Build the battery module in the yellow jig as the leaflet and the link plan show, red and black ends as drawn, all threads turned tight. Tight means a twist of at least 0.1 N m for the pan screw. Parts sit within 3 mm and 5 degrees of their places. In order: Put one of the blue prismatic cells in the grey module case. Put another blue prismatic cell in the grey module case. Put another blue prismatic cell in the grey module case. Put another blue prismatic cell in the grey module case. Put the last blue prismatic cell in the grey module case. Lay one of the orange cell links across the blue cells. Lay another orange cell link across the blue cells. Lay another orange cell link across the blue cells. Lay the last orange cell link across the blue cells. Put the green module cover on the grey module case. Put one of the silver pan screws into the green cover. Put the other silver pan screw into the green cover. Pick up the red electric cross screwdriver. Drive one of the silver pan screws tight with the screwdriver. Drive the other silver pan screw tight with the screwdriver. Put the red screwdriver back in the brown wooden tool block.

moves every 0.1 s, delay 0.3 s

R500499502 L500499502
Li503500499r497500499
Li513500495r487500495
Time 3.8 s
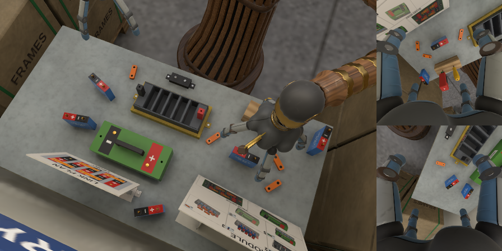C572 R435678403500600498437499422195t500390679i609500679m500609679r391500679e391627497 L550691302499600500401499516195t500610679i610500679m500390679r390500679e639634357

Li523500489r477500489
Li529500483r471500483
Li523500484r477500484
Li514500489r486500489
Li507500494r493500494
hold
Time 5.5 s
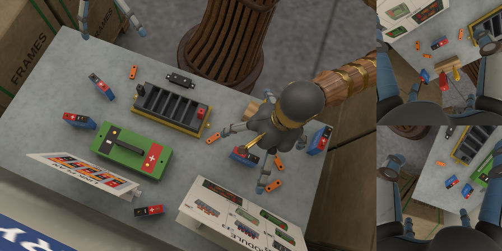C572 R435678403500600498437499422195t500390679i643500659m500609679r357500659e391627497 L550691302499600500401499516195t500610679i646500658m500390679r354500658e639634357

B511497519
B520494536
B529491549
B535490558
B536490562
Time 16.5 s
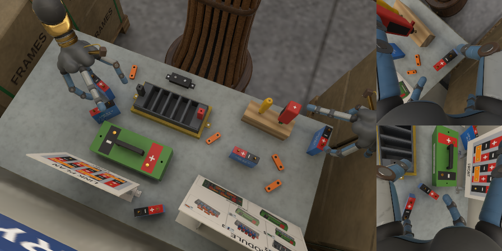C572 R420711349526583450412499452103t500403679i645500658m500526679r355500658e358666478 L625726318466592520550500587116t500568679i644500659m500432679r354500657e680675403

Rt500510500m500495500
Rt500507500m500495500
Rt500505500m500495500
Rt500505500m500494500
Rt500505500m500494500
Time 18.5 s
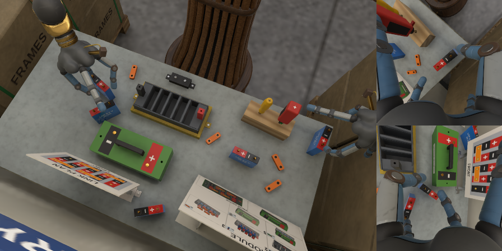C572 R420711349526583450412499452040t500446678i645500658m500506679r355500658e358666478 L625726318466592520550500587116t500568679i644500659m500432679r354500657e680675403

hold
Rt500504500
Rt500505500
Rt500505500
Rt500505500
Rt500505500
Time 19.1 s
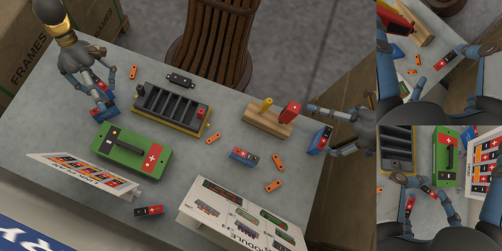C572 R420711349526583450412499452034t500452679i645500658m500506679r355500658e358666478 L625726318466592520550500587116t500568679i644500659m500432679r354500657e680675403

Rt500505500
Rt500505500
Rt500505500
Rt500505500
Rt500505500
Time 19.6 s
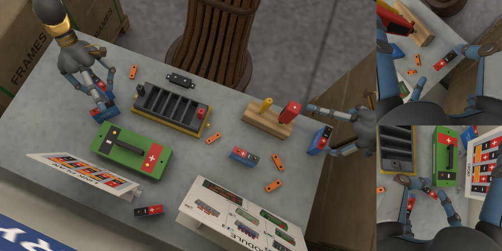C572 R420711349526583450412499452025t500461679i645500658m500506679r355500658e358666478 L625726318466592520550500587116t500568679i644500659m500432679r354500657e680675403

Rt500505500
Rt500505500
Rt500505500
Rt500505500
Rt500505500
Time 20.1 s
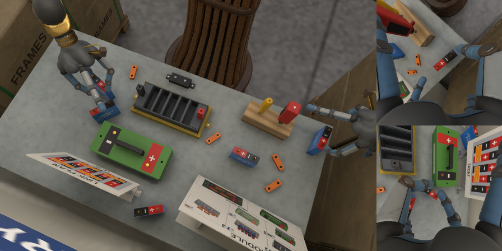C572 R420711349526583450412499452019t500468679i645500658m500506679r355500658e358666478 L625726318466592520550500587116t500568679i644500659m500432679r354500657e680675403

Rt500505500
Rt500505500
Rt500505500
Rt500505500
Rt500505500
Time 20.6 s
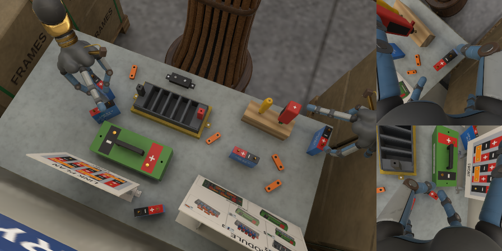C572 R420711349526583450412499452010t500476679i645500658m500506679r355500658e358666478 L625726318466592520550500587116t500568679i644500659m500432679r354500657e680675403

Rt500505500
Rt500505500 L499501501
Rt500505500 L499508501
Rt500505500 L500517501
Rt500505500 L500526501
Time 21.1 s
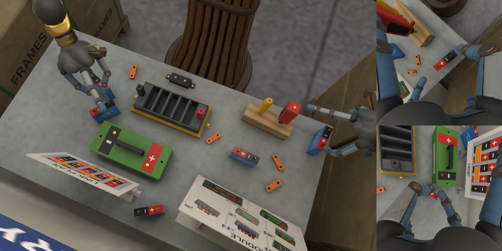C572 R420711349526583450412499452003t500483679i645500658m500506679r355500658e358666478 L625726318466592520550500587116t500568679i644500659m500432679r354500657e680675403

Rt500505500 L500530502t500497500i502500498m500503500e497515502
Rt500504498m500494497 L500526502t500495500m500505500e497511500
Rt500507496i492500506m500489494r508500506 L499520501
Rt500503498m500494497 L499514501t500495500m500505500
Ri492500506r508500506 L499509502t500495500m500505500
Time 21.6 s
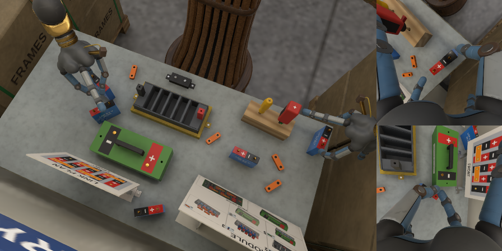C572 R420711349526583450412499452000t500490680i645500658m500507679r355500658e358666478 L625738318466592520550500587115t500567679i644500660m500432679r354500657e679681404

Ri495500504r505500504 L499504502t500495500m500505500
Rt500503498r504500503 Lt500495500m500505500
Ri496500503r504500503 Lt500495500m500505500
Ri496500503r504500503 Lt500500501m500501500
Rm500496497 Lt500488497i501500499m500519495r504500504
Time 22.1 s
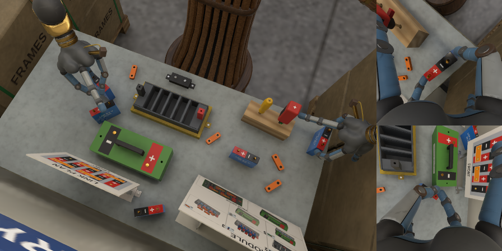C572 R420711349526583450412499452000t500490679i637500664m500506679r363500664e358666478 L625745318466592520550500587100t500559679i643500660m500440679r354500657e678685405

Rt500503498 L500499501t500476492i497500502m500536488r507500506
Lt500467488i493500505m500547481r507500506
Li492500506m500545481r508500506
Rm500496498 Lt500467488i495500504m500547481r508500506
Rt500502498 Li498500501r508500506
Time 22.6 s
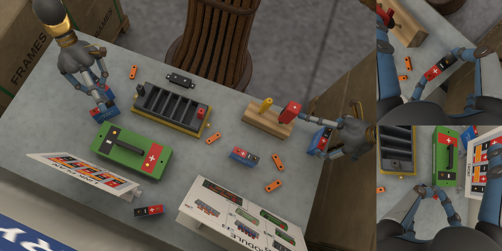C572 R420711349526583450412499452000t500490679i632500668m500506678r368500668e358666478 L625745318466592520550500587093t500556679i639500663m500443678r358500661e678685405

Lr508500505
R499498502 L500496501i499500500r508500505
R499492504499499501500 L500488501i495500503r508500505
R498487506499496502500 L499477501i493500504r508500505
R496490508498492505500m500497498 L498463501i493500504r508500504e503481495
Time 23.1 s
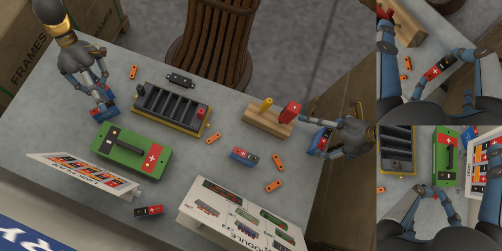C572 R420711349526583450412499452000t500490678i632500668m500506678r368500668e358666478 L625745318466592520550500587093t500555678i630500670m500443678r368500669e678685405

R495497509497488507500 L496451501e503474492
R496501509497486508500 L493446499500499500500i496500502m502546481e501473489
R496502507497485509500 L489446498r504500502e499474487
R497502506497484509500 L483448496e496473483
R498502506497484508500 L477451494500499501500i497500501e495462481
